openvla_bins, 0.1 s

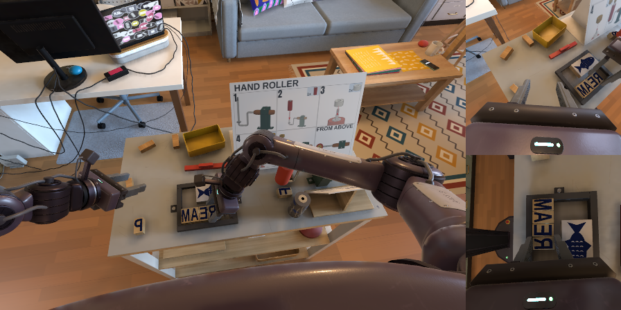R -64 168 681, -42 63 65, -22 -77 60, 45. L -274 75 619, 35 -6 93, 85 44 -30, 54. Base. Head -8 56. Camera 693, 0 -56 -83

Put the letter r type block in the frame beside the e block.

128 128 128 128 128 128 131 128 128 128 128 128 128 124 128 128 128 128 128
